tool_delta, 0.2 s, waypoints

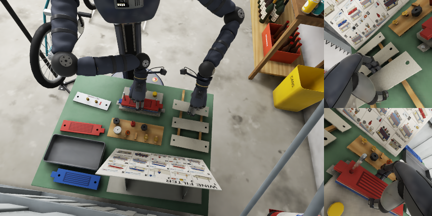R -36 898 463, 0 100 -1, -15 -1 -99, 50, tips 15 15 124, 23 79 125, 6 80 125, -10 43 56, -22 42 50. L 221 905 447, 0 100 0, 21 0 98, 50, tips 15 -13 124, 24 -78 125, 6 -78 125, -11 -42 56, -22 -42 51. Camera 1751, 7 90 44, 100 -8 0

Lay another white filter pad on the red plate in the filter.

R500500500500500500485t502531492i499483497m500485496r500499500l500500500 L500500500500500500485t502470493i499515497m500516496r500500500l501500500
